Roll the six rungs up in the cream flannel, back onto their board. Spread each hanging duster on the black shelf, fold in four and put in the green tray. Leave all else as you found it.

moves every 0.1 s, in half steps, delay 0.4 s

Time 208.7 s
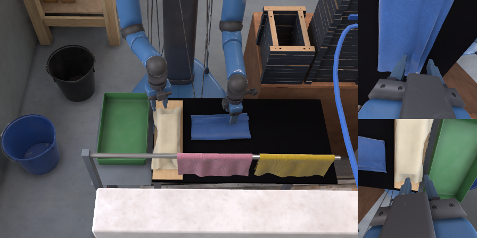C558 R485856484501599489405498470036e457825561 L562882489500600499483501598055e561825570

R494500497500508500500 L499502501501500501500
hold
L500500500
hold
hold
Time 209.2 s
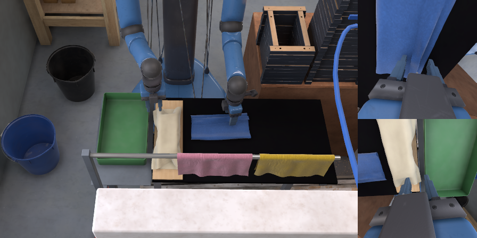C558 R480856483501599490400500491036e456825560 L561883489500600499483501598055e561825570

hold
L500500503
L500502506
L498502507
L498500507
L498500507
L498500510
L498500510
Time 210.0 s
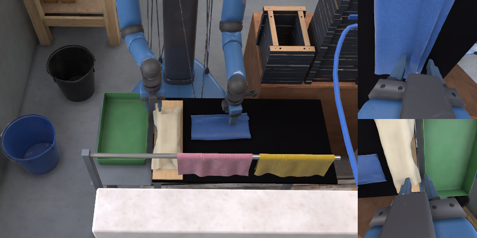C558 R480856482501599489400500493036e456825560 L561884490499600500483500598055e561825570

L497498508
L498496507
L500494506
L500492506
L498492507
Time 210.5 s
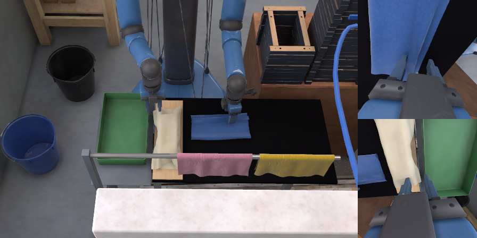C558 R480856482501599489400500493036e456825560 L561884492500600500483500598055e561825572

L498492507
L498492507
L498492507
L500494508
L498494510
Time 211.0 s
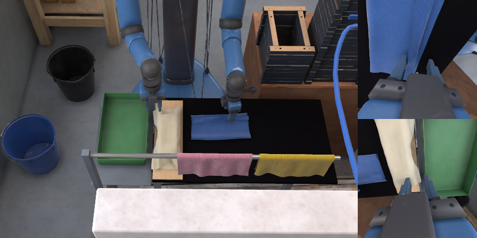C558 R480856482501599489400500493036e456825560 L561882494500600500483500598055e561825574

L498496510
L497498511
L498498513
L498500513
L498502513
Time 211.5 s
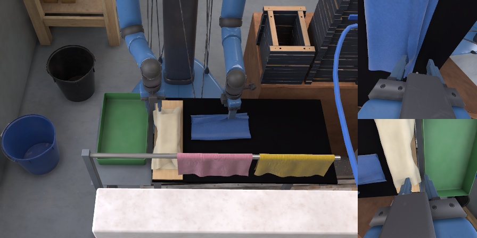C558 R480856482501599489400500493036e456825560 L560881496500600500483500598055e561825576

L498502513
L498504516
L497504517
L497506517
L497506517
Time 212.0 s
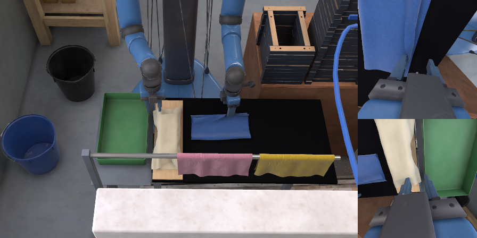C558 R480856482501599489400500493036e456825560 L560880499500600500483500598055e561825579

L497504511
hold
hold
hold
hold
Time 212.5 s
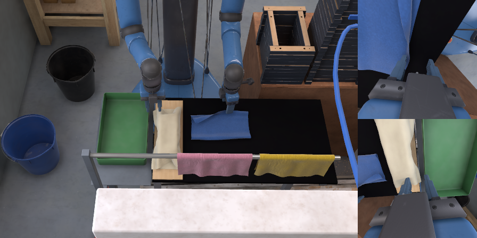C558 R480856482501599489400500493036e456825560 L559882504500600500483500598055e561824584

hold
L500496500500498500500
L500494497500496500500
L499492496500492500500
L497488494500490500497
L496486493500486500500
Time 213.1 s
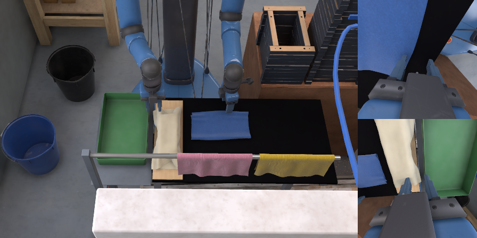C558 R480856482501599489400500493036e456825560 L559882504500600500482500598055e561824584

L496484490500484500500
L496484490500484500500
L496486490500482500500
L496490490500480500500
L496494487500480500497
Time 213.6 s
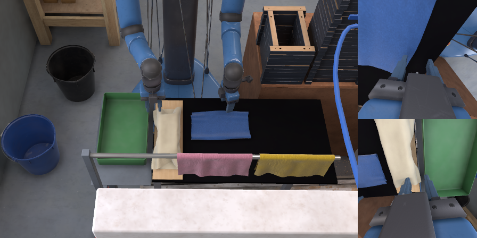C558 R480856482501599489400500493036e456825560 L558879503500600500473500596052e562824583

L495496486500480500500
L495498486500478500500
L493500484500474500500
L493500481500470500497
L494500479500468500500
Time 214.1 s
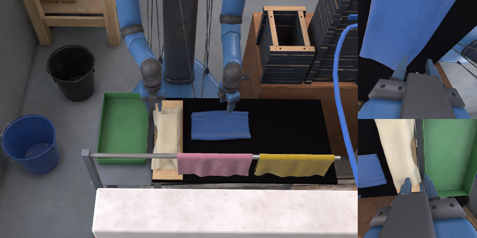C558 R480856482501599489400500493036e456825560 L557876499500600500456500590049e562825580

L492500477500466500500
L489500474500464500500
L491500476500462500496
L492498474500464500500
L492500477500464500500
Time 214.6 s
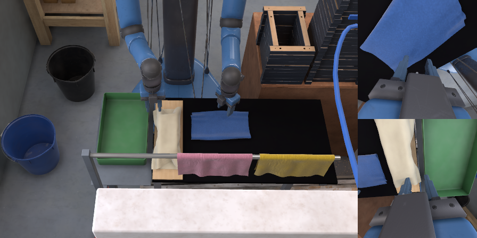C558 R480856482501599489400500493036e456825560 L555876495500600500435500576046e561825574

L492500477500466500500
L492502480500468500500
L493500484499470501500
L496502487500472500497
L496502487500474500497
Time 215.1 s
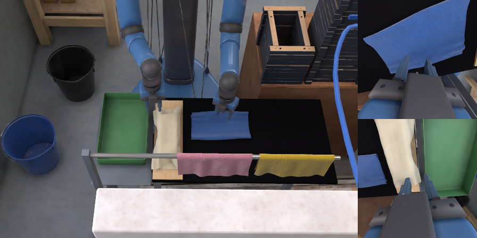C558 R480856482501599489400500493036e456825560 L553876487500600500411500546042e561825567

L495504489500476500500
L496508490500476500500
L496510490500476500500
L496510490499478501500
L497510491499482501500
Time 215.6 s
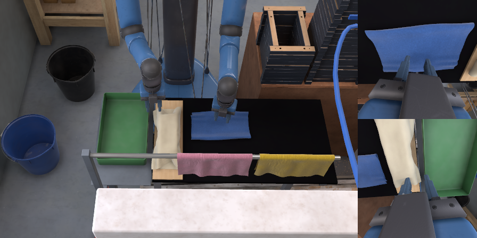C558 R480856482501599489400500493036e456825560 L551877483500600500402500521039e560825563

L497510494500486500500
L497510497500490500500
L499508499
L500508500
L500510500
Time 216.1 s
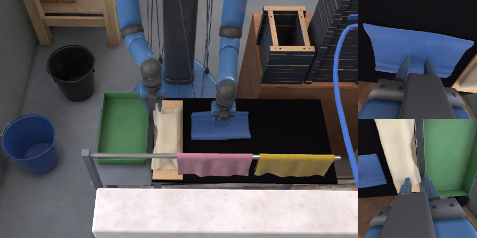C558 R480856482501599489400500493036e456825560 L550880481500600500400500500039e560825560

L500510500
L500510500
L500508500
L500508500
L500506500
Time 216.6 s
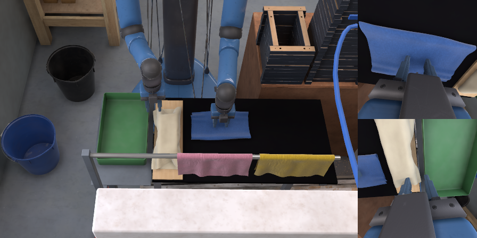C558 R480856482501599489400500493036e456825560 L550883480500600500400500497039e560825560

hold
hold
hold
hold
hold
L500504503500500500492
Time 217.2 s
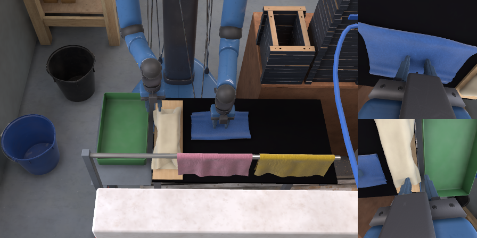C558 R480856482501599489400500493036e456825560 L550885480500600500400500497039e560825560

hold
hold
L500502500
hold
hold
L500502500500500500494
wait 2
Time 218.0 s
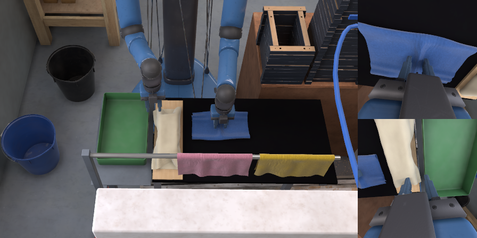C558 R480856483501599489400500493036e456825560 L550885480500600500400500497031e560825560

hold
L500504503500500500492
hold
hold
hold
L500502500501500501494
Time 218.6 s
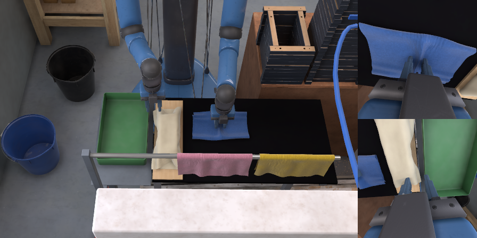C558 R480856483501599489400500493036e456825560 L550885480500600500400500497019e560825560

hold
hold
L500504500500500500496
hold
hold
L501504501
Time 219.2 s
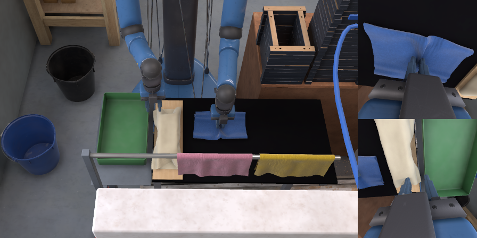C558 R480856483501599489400500493036e456825560 L550885480499600500400499497012e560825560

hold
hold
hold
R500500500
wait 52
R493500498500498500500 L500498500
R482498498499494501503 L500492500
R469496496497490503500 L500482500500500500495
R456496495496486501504 L501472501
R444494493494484503500 L500466500499500499500
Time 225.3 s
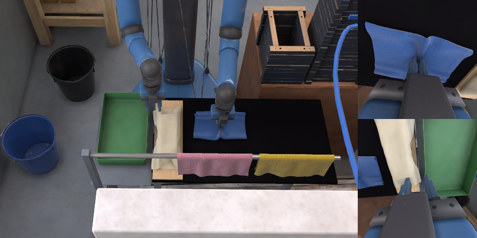C558 R480856483501599489400500493036e456825560 L550885480499600500400499497008e560825560

R434494491494480505500 L500462500
R427494492493478507500 L501460499
R421494492493476507503 L503458497
R418492492493476510500 L501460499499500501500
R418492492491476511500 L501464499497500500500
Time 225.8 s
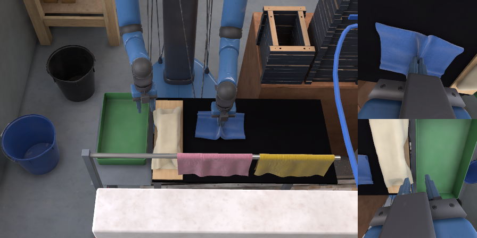C558 R470855481501599486402498482040e455825563 L550879480500600499400500497003e560825560

R420492494493476510500 L504466499
R424494495494478511503 L506464497499500499500
R429496495494480511500 L507464496499500499500
R432496498494480511503 L510466496497500497500
R432494504495480513500 L514468495497500494500
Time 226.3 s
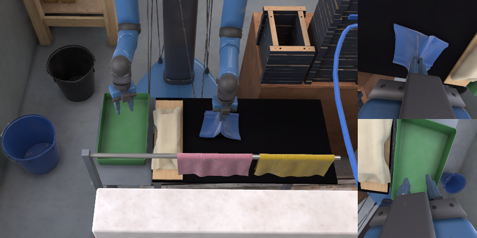C558 R448854479498598479409489461043e453825566 L550868480500600498400500497003e560825559

R429494507494482514503 L517470495
R426496506495482515500 L518474496499502496500
R423496509497480517503 L518480496497502494500
R422494511497480517500 L523486495499502493500
R425496511497482517503 L528492495499502493500
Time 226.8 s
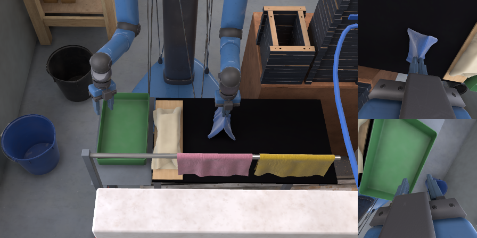C558 R428852478493596473420478444049e452825566 L553859479502600496400502497003e560825557

R430496511500484517500 L534494492499502490500
R437496512500486517503 L538494494497502489500
R446496510500488514500 L538494494499504490500
R456496509500490511503 L536496494499504490500
R467496506501492510500 L527496496500502492500
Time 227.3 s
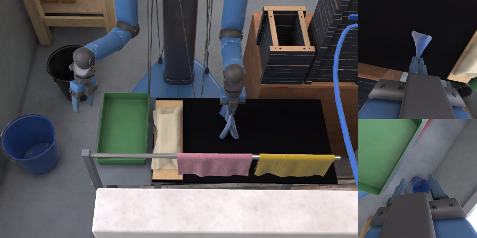C558 R407851481485593467436465432058e451825566 L559854477507600494400507499003e560824555

R479498504501496507500 L517498498500502494500
R490500501500498503500 L510498499
hold
hold
hold
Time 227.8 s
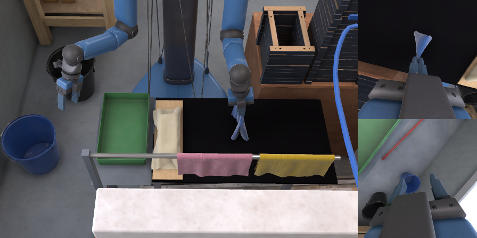C558 R394850484478591465448459425064e450825565 L568852476516598493401516501003e561824554

hold
hold
hold
L497502500500500494500
L493506501502500490500
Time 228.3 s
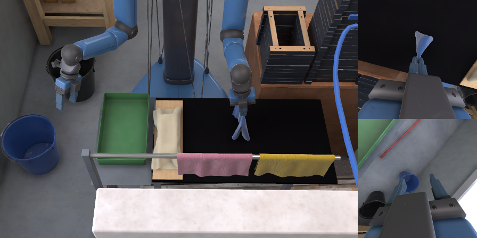C558 R392850484477591465450458425064e450825565 L570852476517598493401517501003e561824554

L489510503502500484500
L486512502503498480500
L483512502503498480500
L482512501502500482500
L479510501500500483500
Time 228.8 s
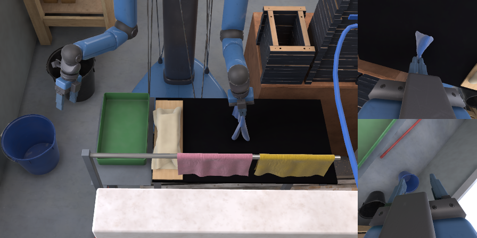C558 R392850484477591465450458425064e450825565 L569853476521598494402521501003e560824554

L476506501500500486500
L473506501500500489500
L473506501499500490500
L470508501500500492500
L470508501500500492500
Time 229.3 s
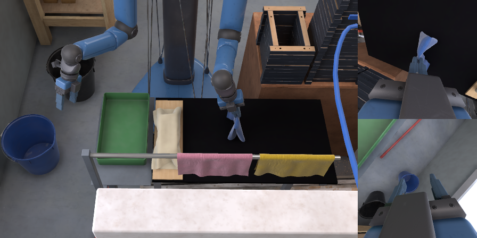C558 R392850484477591465450458425064e450825565 L564856476538593496407538501003e558824554

L470510501500500494500
L472512499499500496500
L472514499500500497500
L472518502500500497500
L473520501500500497500
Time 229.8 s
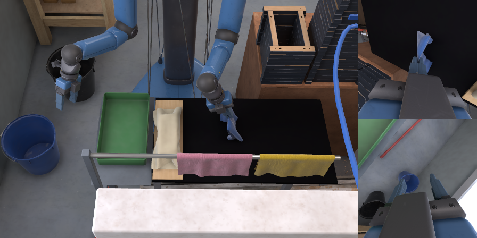C558 R392850484477591465450458425064e450825565 L556858476547588496412547501003e555824552

L473520501
L473522501
L474526502
L476530501
L477532499
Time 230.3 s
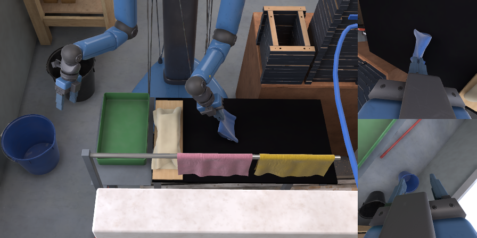C558 R392850484477591465450458425064e450825565 L549863476550587496413550501003e553823551

L480530499
L480528499
L482528501
L484530501500500503500
L484528501
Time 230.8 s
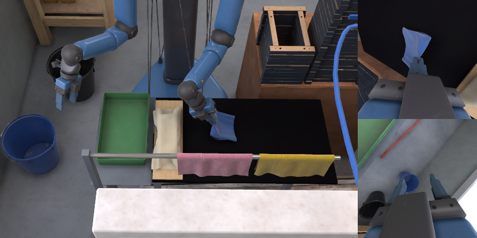C558 R392850484477591465450458425064e450825565 L542871476550587496413550501003e550823549

L486526500500500503500
L489520500498500504500
L493514501
L496506501501502501500
hold
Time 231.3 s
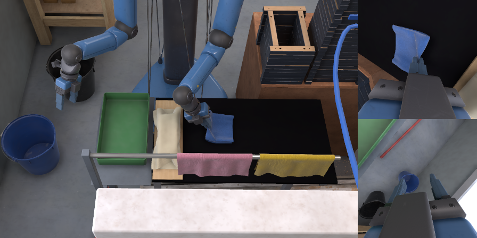C558 R392850484477591465450458425064e450825565 L537879477549587496413549501003e549822548

L501500499500500500500
hold
L501500501
L501498501
L503492500500500503500
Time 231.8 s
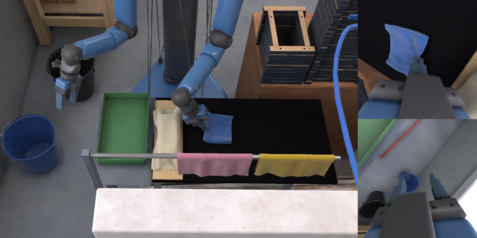C558 R392850484477591465450458425064e450825565 L535882477547588496412547502003e548822547

L506484500500502506500
L510472502498504507500
L513462502500504508500
L514454500500504511500
L513452499498506513500
L508452500498508513500
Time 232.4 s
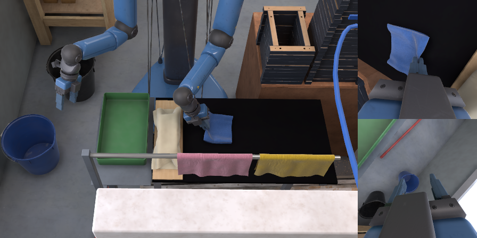C558 R392850484477591465450458425064e450825565 L536880476545589495411545502003e549822548

L504452499498510513500
L501456499498512513500
L499458496497516514500
L496456493497522514500
L495456491497528514500
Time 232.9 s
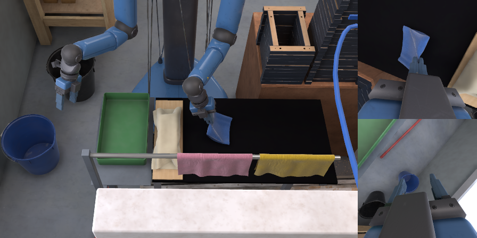C558 R392850484477591465450458425064e450825565 L539868477534594492406535506003e553824553

L495458489495530513500
L495458489493532510500
L492460488493532507500
L490462487493530504500
L483460485493530501500
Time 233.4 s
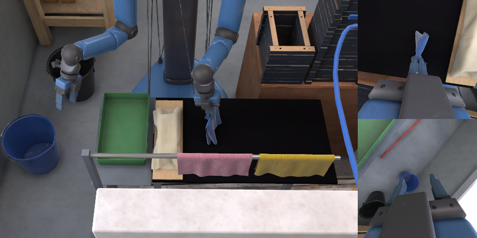C558 R392850484477591465450458425064e450825565 L538856475519597484405522523003e555824555

L472460485492532500500
L464460485490532498500
L457462483490532498500
L452468482492530497500
L450474482490530495500
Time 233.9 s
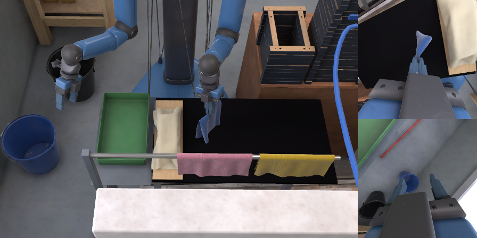C558 R392850484477591465450458425064e450825565 L536846472508596475413519546003e556824554

L447480482492530494500
L444488481493530493500
L435494481493530490500
L427496481493530490500
L420496479495530491500
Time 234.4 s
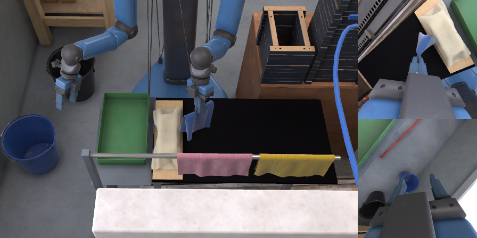C558 R392850484477591465450458425064e450825565 L523835467501593464433527569003e552823549

L416496478495530491500
L416496478495528491500
L416496478495524491500
L416498478495522491500
L416500478497520491500
